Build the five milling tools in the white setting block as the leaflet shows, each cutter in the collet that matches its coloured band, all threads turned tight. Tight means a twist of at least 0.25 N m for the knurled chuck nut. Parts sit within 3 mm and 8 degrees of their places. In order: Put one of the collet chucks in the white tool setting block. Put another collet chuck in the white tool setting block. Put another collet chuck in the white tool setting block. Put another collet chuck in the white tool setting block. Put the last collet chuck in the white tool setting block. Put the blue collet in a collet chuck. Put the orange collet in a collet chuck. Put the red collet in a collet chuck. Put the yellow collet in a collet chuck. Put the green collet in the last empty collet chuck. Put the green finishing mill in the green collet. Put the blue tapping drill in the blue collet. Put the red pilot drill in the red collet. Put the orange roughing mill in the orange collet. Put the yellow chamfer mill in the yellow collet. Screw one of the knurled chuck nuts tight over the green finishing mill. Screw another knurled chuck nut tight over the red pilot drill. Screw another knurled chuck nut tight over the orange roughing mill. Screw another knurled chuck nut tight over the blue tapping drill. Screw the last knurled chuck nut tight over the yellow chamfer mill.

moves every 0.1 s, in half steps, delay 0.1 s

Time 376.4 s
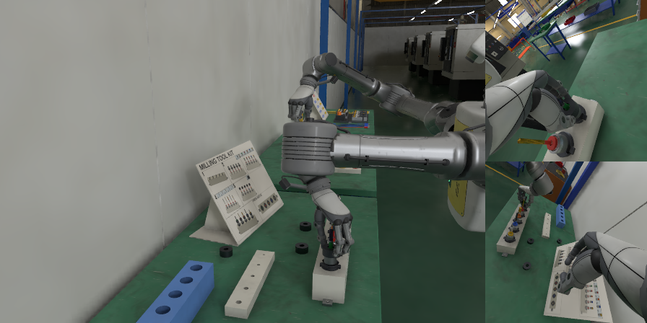C515 R554567633500600500435500424008t517534623i518568624m507547580r489543571e648549656 L555623498500600500443500582033t515473634i526423635m505425635r489455561e532544441

Lt500501500i500499500m500499500
hold
L501500496i500499500m501499500
Lt500500499i500499500
Lt500502500i500497500m500498500
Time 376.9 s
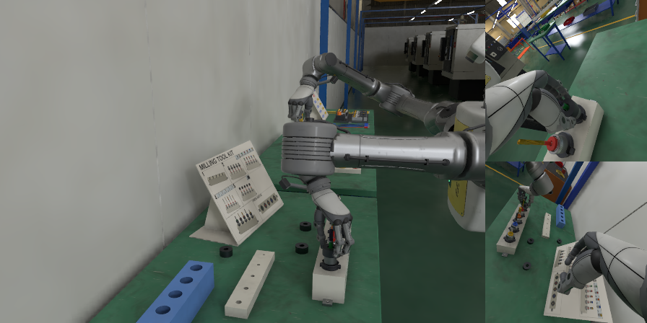C515 R554567633500600500435500424008t517534623i518568624m507547580r489543571e648549656 L555623498500600500444500583038t514476634i526421636m505423635r489455563e532544441

Lt499506500i500495500m500495500r500501503
Li500497500m501494500r500501505
Lt499503500i500499500m501496500r500501506
Li500501500m501500500r500501505
Lt500499500r500500504
Li500501500
